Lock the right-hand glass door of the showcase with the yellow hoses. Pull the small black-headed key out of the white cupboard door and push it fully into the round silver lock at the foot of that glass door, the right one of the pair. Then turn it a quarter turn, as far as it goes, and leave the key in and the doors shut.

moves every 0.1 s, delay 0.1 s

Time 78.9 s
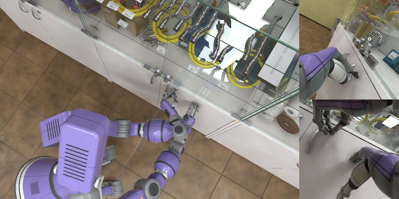C576 R558870324525565572538426555096t515488623i521606624m504606626r487608621e502820225 L535844343536542583591503458005t514463624i521444626m503443625r487448621e469835296

Rm499515496r501500500 Li500497500m500498500r500495500
L501501502t501501500r500494500
hold
L502500504m501500501r500497500
Rr500499500 L503500505
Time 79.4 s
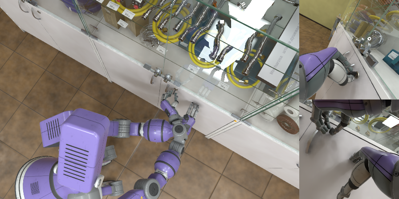C576 R558870324525566571538426555096t515488623i521606624m504606625r488608621e502820225 L536844343536542583591503458011t515466624i521440626m503440625r487440621e469835296

Rm499515497 L502501505
hold
L501501501
hold
Lt500499501i500503500m500503500r500502500
Lt500496501i500506500m500506500r500504500
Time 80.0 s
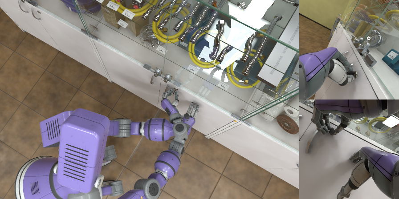C576 R558870324524566571538426555096t515488623i521606624m504606625r488606621e502820225 L536844345536542583591503458010t515466624i521441626m504441626r487440621e470835297

Lr500504500
Lt500494500i500506500m500506500r500505500
Li500505500m500501500r500505500
Lt502485494i499508496m501505497r500507500
Rm499515498 Lt504471486i499515492m501509494
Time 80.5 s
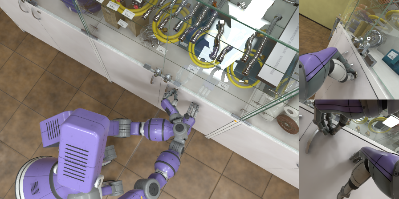C576 R558870324524566571538426555096t515488623i521606624m504606625r488606621e502820225 L536844345537542583591503458001t515462625i521447626m504445626r487448622e470835297

Lt506461477i498522487m501513492
Lt505463478
Rm499516497 Lt505463479m500514493r500501500
L500500499
L501500499
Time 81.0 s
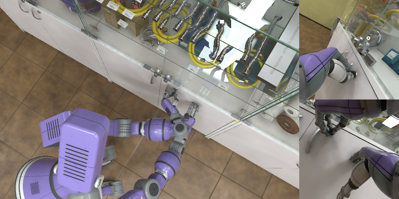C576 R558870324525565572538425555096t515488623i521606624m504606626r488606621e502820225 L537844345537542583591503458000t514460624i521447625m501445625r487451621e470834297

Rm499517497 L502501498
hold
Rm499517496
Lt506465480i498523488m505516491
hold
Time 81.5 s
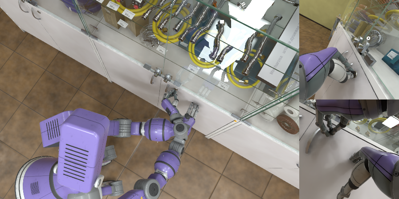C576 R558870324525565572538425555096t515488623i521606624m504606626r488606621e502820225 L537844345536542583591503459000t515459624i521446625m500445626r487452621e470834297

L502500498
L503500497
hold
Lt505466481i499524488
hold
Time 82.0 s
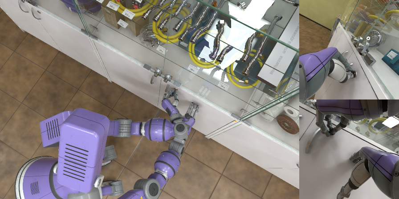C576 R558870324525565572538425555096t515488623i521606624m504606626r488606621e502820225 L537844345536542583591503459000t515459623i520446625m500444626r487452621e471834297

Rm499517495 Lt504466481i499525487m505518490
L503500498
L504500497
L505501496
hold
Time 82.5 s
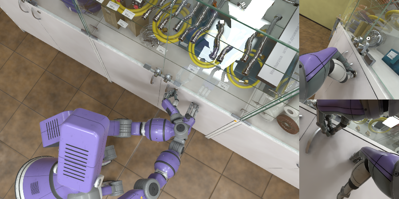C576 R558870324525566571538426555096t515488623i521606624m504607625r488606621e502820225 L537844345536542583591503459000t514458623i520445626m504444626r487452621e471834297

Lt504468482m501518490
hold
Rm500517497
hold
L506501496
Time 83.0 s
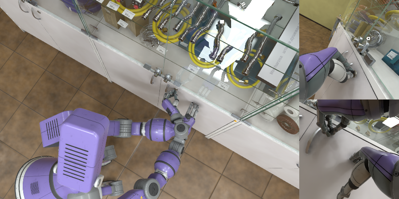C576 R558870324525566571538426555096t515488623i521606624m504606625r488606621e502820225 L537844345536542584591503459000t514458623i520445626m504443626r487452621e471834296

L507501495
L507501495
L507501495t506466480i499525488m501516492
hold
hold
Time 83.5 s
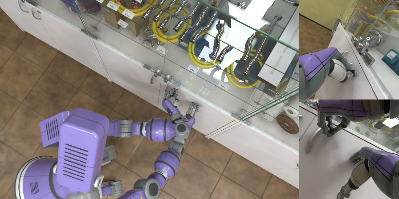C576 R558870324525566571538426555096t515488623i521606624m504606625r488606621e502820225 L538844344535542584591504460000t514456623i520443626m501442627r487452621e472833296

L503501497
L500501499t505469481i499528486
L499500500
Rm499517496
hold
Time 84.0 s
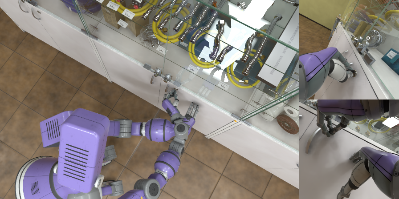C576 R558870324525565572538426555096t515488623i521606624m504606625r488606621e502820225 L537844344536542583591503459000t515456623i521443626m499442627r487452621e471834296

Lt505467480i499526487
hold
L498500500
L496500502
hold
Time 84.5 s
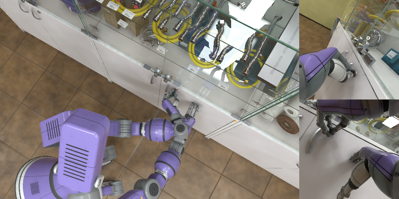C576 R558870324525565572538426555096t515488623i521606624m504606625r488606621e502820225 L537844345537542583591503458000t515457623i520444626m500443627r487452621e471834296

Lt504466480i499524489m505515492
Rm498517496
hold
L497501502
L495501503
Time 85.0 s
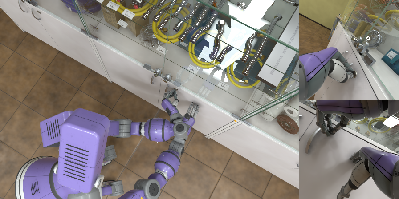C576 R558870324525565572538426555096t515488623i521606624m504606625r488606621e502820225 L537844345537542583591503458000t514458623i520446626m503444627r487452621e470834297

L493501504i499522489m502513493
hold
hold
Lt506462478i499519491m500510495
hold
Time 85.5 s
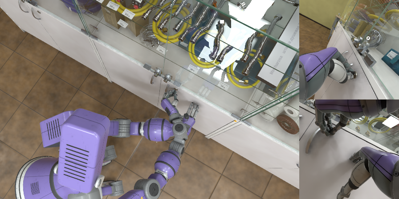C576 R558870324525565572538425555096t515488623i521606624m504606625r488606621e502820225 L536844345538542583590503457000t514461624i521448625m505446626r487452621e469835297

hold
L492502505
L489502507
Li500521488m501512493
Lt507460478i500520489
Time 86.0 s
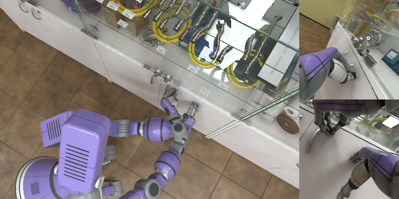C576 R558870324524565572538425555096t515488623i521606624m504606625r488606621e502820225 L536844345538542582590502457000t514463624i520450624m504448625r487452621e468836297

hold
Rm497517495 Li499518490m499509495
hold
L496502504
L498502503
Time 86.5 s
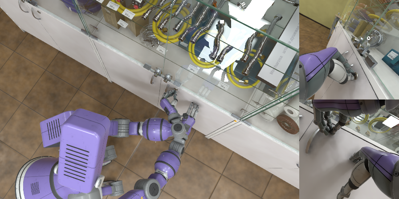C576 R558870324524565572538426555096t515488623i521606624m504607625r488606621e502820225 L535844345538542582590502457000t514464625i521451624m504449624r487452621e468836297

L499501503
Rm498516496
L498501503
Rm499516497
hold
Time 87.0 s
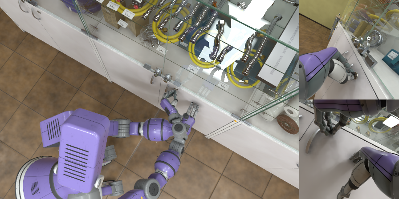C576 R558870324524566571538426555096t515488623i521606624m503607625r488606621e502820225 L536844345537542583591503458000t514463624i522450624m504448624r487452621e469835297

L500501501
L503501500
Rm499517497 Lt506461479i497520489m501511494
Lm501513493
L501501501
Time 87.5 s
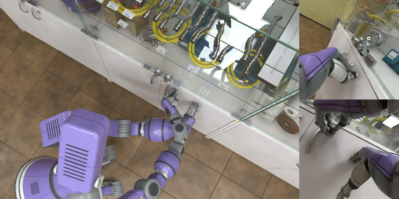C576 R558870324524566571538426555096t515488623i521606624m504606625r488606621e502820225 L536844345537542583591503458000t515461624i522448625m504446625r487452621e470835296

hold
Lt506463480i497522488m504515492
Rm499517496 L499501502
L496501503e496502506
hold
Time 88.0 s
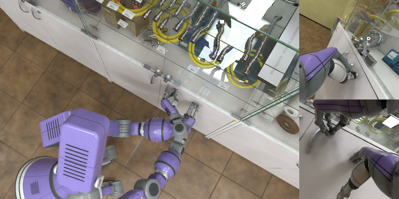C576 R558870324525565572538426555096t515488623i521606624m504606625r488606621e502820225 L536844345537542583591503458000t514462624i522449625m501447625r487452621e469835297

L497501503
hold
hold
L496501504
L495501505t504462479m504514491
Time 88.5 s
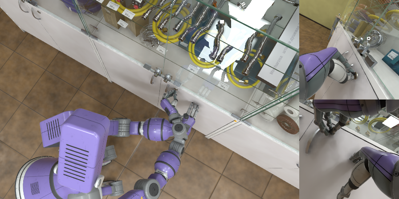C576 R558870324525565572538426555096t515488623i521606624m504606625r488606621e502820225 L536844345537542583591503458000t514463625i521450624m501448625r487452621e469835298

L495502505
hold
Lt505460478i498519489m501511493
hold
hold
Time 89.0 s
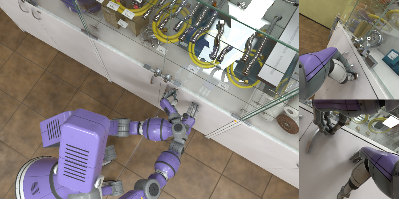C576 R558870324524565572538426555096t515488623i521606624m504606625r488606621e502820225 L535844345538542583590503457000t514464625i521451624m503449624r487452621e468835298

L494502505
hold
L494502505
Rm498517495 L494502505t507458477i499517491m502508496
hold
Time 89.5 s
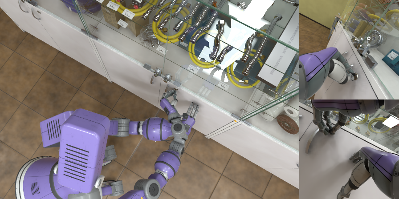C576 R558870324524565572538426555096t515488623i521606624m504606625r488606621e502820225 L535843345538542582590502457000t514465625i520452623m503450623r487452621e468836298

hold
Rm498517496 L497502503
L500502502
L500502502
Lt507459478i499519489m501510494
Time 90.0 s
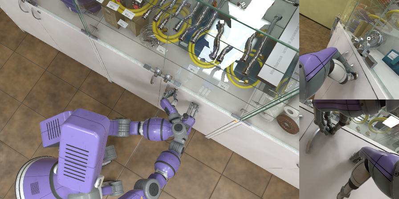C576 R558870324524566571538426555096t515488623i521606624m504607625r488606621e502820225 L536844345537542583591503458000t514463624i520450624m504448624r487452621e469835298

L499502502
Rm499517497
Lt506461479
L502502500
L505502498
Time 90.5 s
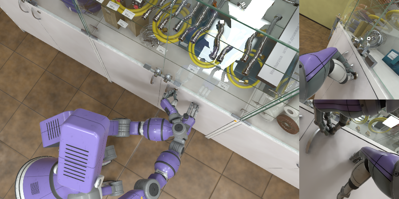C576 R558870324524566571538426555096t515488623i521606624m504606625r488606621e502820225 L536844345537542583591503458000t514462624i521449624m503448624r487452621e469835298

L505501498t506462480i498522488m502513493
Rm499517496 Lt506465481m502515492
hold
Li497525487m499516491
L504501499
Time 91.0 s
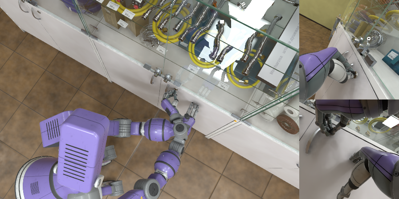C576 R558870324525565571538426555096t515488623i521606624m504606625r488606621e502820225 L536844345536542583591503459000t515460624i522447625m507445625r487452621e470834297

L505501498
L507501497
L507501497t505467482i497525486m505518490
hold
hold
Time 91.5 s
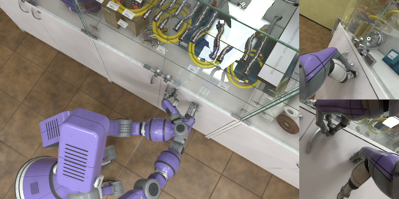C576 R558870324525566571538426555096t515488623i521606624m504606625r488606621e502820225 L537844344535542584591504459000t515458623i522446626m502444626r487452621e471834297

hold
L508501496
L509501496t504469483i497527485
Rm500517496 L509501496t506465480i497524488m501515493
hold
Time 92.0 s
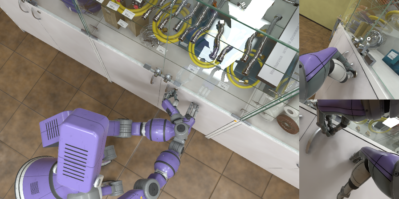C576 R558870324525566571538426555096t515488623i521606624m503606625r488606621e502820225 L537844344535542584592504460000t515457623i522445626m504443627r487452621e471833296

hold
hold
L504500499t505469481m501519490
L501500500
L501501501
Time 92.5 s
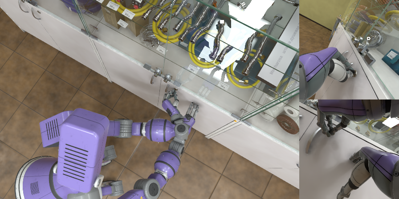C576 R558870324525566571538426555096t515488623i521606624m504606625r488606621e502820225 L537844344536542584591503459000t515455622i522443627m501441628r487452621e472833296

hold
hold
Rm499517495 L499500502
L497500503
L497500503t503470483i497525489m505515492
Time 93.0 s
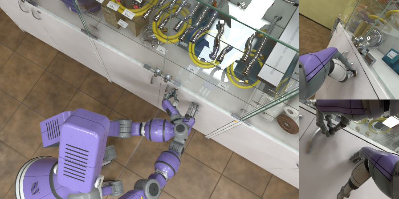C576 R558870324525565571538426555096t515488623i521606624m504607625r488606621e502820225 L537844344537542583591503458000t516457623i523444626m500443627r487452621e471834296

Lt503468482i497524489
Lt504465479i497524488m505515491
Rm499516496 Lm503515492
Rm499516497 Lm501514493
L497501504
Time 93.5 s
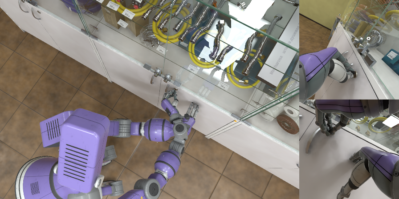C576 R558870324524566571538426555096t515488623i521606624m504607625r488606621e502820225 L537844344537542583591503458000t514458623i522446626m504444626r487452621e470835297

L495502505
L495502505i497521489m501512494
hold
hold
L493502506
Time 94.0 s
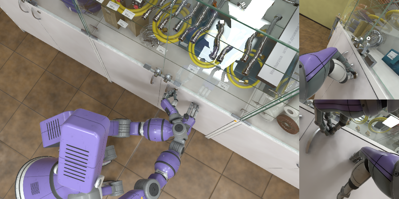C576 R558870324524566571538426555096t515488623i521606624m504607625r488606621e502820225 L536844345537542583591503458000t514460624i522448625m503446626r487452621e469835297

Rm498516497 L491502507
L491502507t506462478i497521489m502512493
L492502507
hold
hold
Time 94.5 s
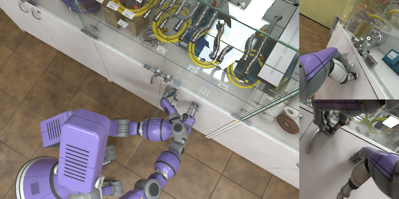C576 R558870324524565572538426555096t515488623i521606624m504606625r488606621e502820225 L535843345538542582590502457000t514464624i521451624m505449624r487452621e468836297

L498502504
L502502501
L502502501
hold
Lt506462480i497521489m500512494
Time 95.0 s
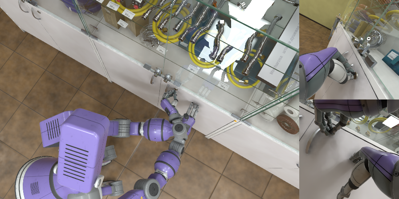C576 R558870324524565572538426555096t515488623i521606624m504606625r488606621e502820225 L536843345537542583591503458000t514461624i522449625m505447625r487452621e469835297

hold
Rm499517496 Lt504471487i498517492m499510495
L501502502t501490497i499506498m498504498
L502502501t500501500i501500500m499500500
Lt500501500i501499500m500499500r500498500
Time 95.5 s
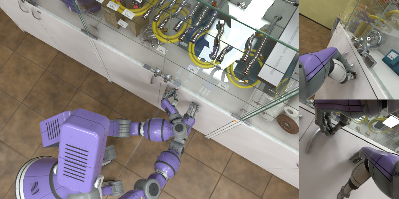C576 R558870324524566571538426555096t515488623i521606624m504606625r488606621e502820225 L536843345537542583591503458000t514462624i521447625m505446625r487452621e469835297

Lt500502499i500499499m500499499r500497500
Lt500502499i500499499m500498499r500496500
Lt500505500i500495500m500496500r500494500
Lt501503501i500494500m499496500r500491500
Lr500492500
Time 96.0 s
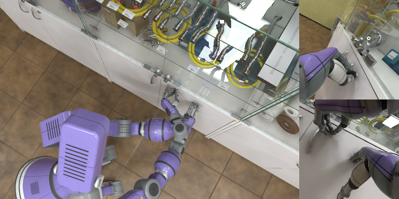C576 R558870324525565572538426555096t515488623i521606624m504606625r488606621e502820225 L536844345537542583591503458009t514466624i522443625m506442625r487446621e470835297

hold
hold
L499500500i499500500
hold
hold
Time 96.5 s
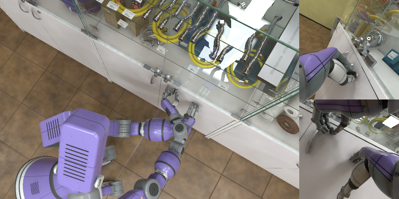C576 R558870324525565572538426555096t515488623i521606624m504606625r488606621e502820225 L536844345537542583591503458012t515467624i521439625m505440625r487439621e470835297

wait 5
L501501501t500495500i500504500m499504500r500504500
hold
Lt500495500i500504500m500505500r500505500
Lt500495500i500504500m500505500r500505500
Lt500500499i500504500m500505500r500505500
Lt500500499i500505500m500500499r500504500
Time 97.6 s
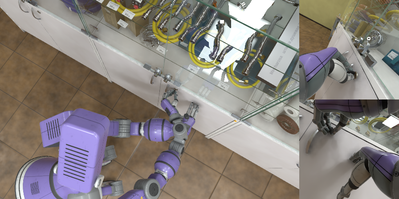C576 R558870324525565572538426555096t515488623i521606624m504606625r488606621e502820225 L536844345537542583591503458003t515462625i521444625m504445625r487445621e470835297

Lt501493498i500501499m500501499r500504500
Rm499518496 Lt501490498i500501499
hold
Lt500493498i500503499m501503499
hold
